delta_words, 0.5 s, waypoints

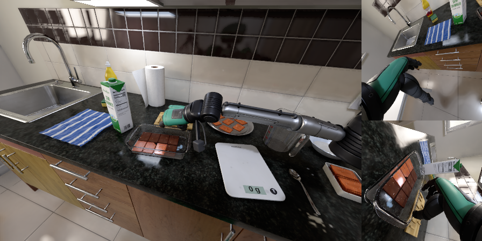R -16 309 418, 0 80 61, -99 -8 10, 45, tips 15 6 125, 15 89 126, 6 43 74, -9 40 66, -21 39 60. L -494 158 43, 0 100 0, 31 0 -95, 96, tips 15 12 123, 21 -106 124, 4 -106 125, -13 -107 122, -28 -104 102. Base. Head -19 25. Camera 1295, 3 55 84, 100 -5 0

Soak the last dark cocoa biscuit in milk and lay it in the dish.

R up 90 away 3 tipnear 17 tipright 1 open 27t500481498i500517498m500500500r500500500l500500500 L right 0 B500500500
